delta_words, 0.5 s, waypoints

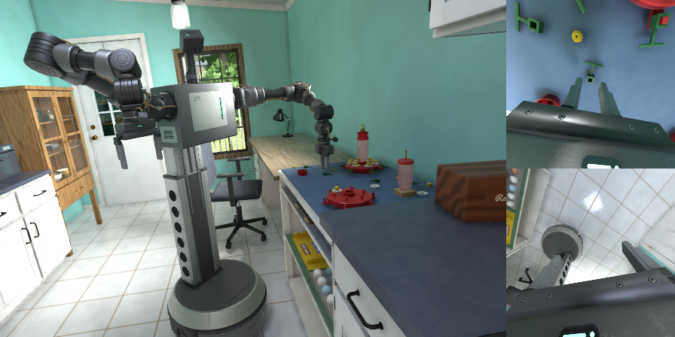R -361 172 883, 0 100 0, -63 0 -78, 110. L 347 421 1519, 0 100 0, 32 -1 -95, 31. Base. Camera 481, -2 25 97, 100 10 0

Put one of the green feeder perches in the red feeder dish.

R near 1 L down 34 cw 1 B500500499
